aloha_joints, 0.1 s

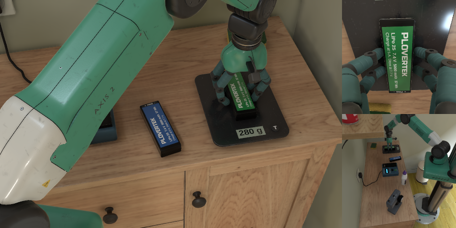R joints 29 61 73 0 46 -139, 586 -290 37, 0 0 -100, -33 94 0, 48, tips 18 -32 147, 18 32 147, -18 32 147, -18 -32 147. Torso joints 821. Camera -158 -265 805, 65 11 -75, 16 -99 -1
[0.507, 1.057, 1.275, 0.007, 0.809, -2.421, 0.38, 0.018, -0.032, 0.147, 0.018, 0.032, 0.147, -0.018, 0.032, 0.147, -0.018, -0.032, 0.147, 0.821]

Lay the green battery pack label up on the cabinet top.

[0.507, 1.056, 1.276, 0.007, 0.809, -2.421, 0.23, 0.018, -0.026, 0.147, 0.018, 0.027, 0.147, -0.018, 0.027, 0.147, -0.018, -0.027, 0.147, 0.821]
